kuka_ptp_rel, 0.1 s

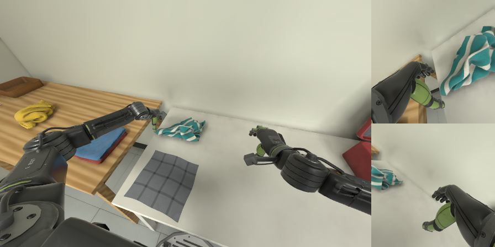R joints 74 54 -86 133 16 -71 81, 483 -134 217, 41 8 -91, 89 15 42, 72, tips 15 3 124, 21 91 125, 4 90 125, -13 91 122, -28 92 108. L joints 55 55 -64 87 42 -53 47, 596 352 91, 8 0 -100, -99 -14 -8, 83, tips 15 2 125, 21 -96 126, 4 -96 126, -13 -96 122, -27 -95 107. Torso joints 413. Base. Head 17 43. Camera 102 25 627, 70 22 -68, 30 -96 0

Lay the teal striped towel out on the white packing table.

R: GRIP(72.7)
L: PTP_REL {A1 -0.25, A2 -0.28, A3 -0.03, A4 -0.56, A5 -0.19, A6 0.45, A7 -0.08}
L: GRIP(83.1)
